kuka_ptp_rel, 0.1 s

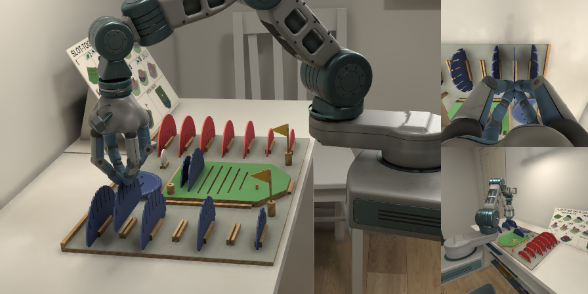R joints -3 -42 32 79 0 68 78, 544 329 885, 0 0 -100, 84 -55 0, 5, tips 0 -12 156, 12 0 157, 0 12 156, -12 0 156. Torso joints 503. Base. Camera -162 1407 1426, 39 -84 -36, -91 -41 -5

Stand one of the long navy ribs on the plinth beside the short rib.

PTP_REL {A1 1.29, A2 -0.69, A3 -2.79, A4 1.84, A5 0.02, A6 0.96, A7 -0.62}
GRIP(0.0)
